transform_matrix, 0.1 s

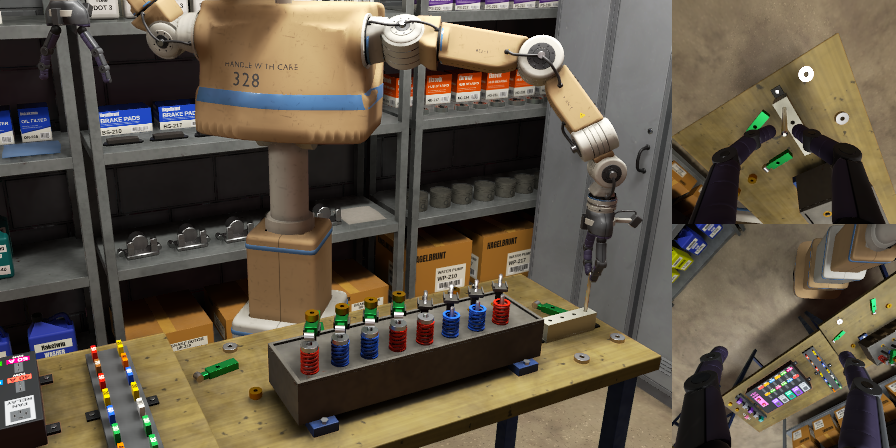R 311 -354 1363, 0 0 -100, 0 100 0, 126, tips 0 -74 146, 0 74 147. L 85 728 942, 0 0 -100, 98 21 0, 18, tips 0 18 146, 0 -17 147. Base. Camera 1574 528 1582, -91 -23 -35, -25 97 0
right matrix: -1.000 0.001 -0.002 0.311 0.001 1.000 -0.001 -0.354 0.002 -0.001 -1.000 1.363; gripper: 0.126; thumb: 0.000 -0.074 0.146; index: 0.000 0.074 0.147
left matrix: -0.209 0.978 0.001 0.085 0.978 0.209 -0.002 0.728 -0.002 0.000 -1.000 0.942; gripper: 0.018; thumb: 0.000 0.018 0.146; index: 0.000 -0.017 0.147
base: 0.000 0.000 0.000

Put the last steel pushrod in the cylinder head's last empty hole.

right matrix: -1.000 0.001 -0.002 0.312 0.001 1.000 0.000 -0.354 0.002 0.000 -1.000 1.362
left matrix: -0.209 0.978 0.001 0.086 0.978 0.209 0.000 0.728 -0.001 0.001 -1.000 0.942; gripper: 0.011; thumb: 0.000 0.014 0.147; index: 0.000 -0.011 0.147
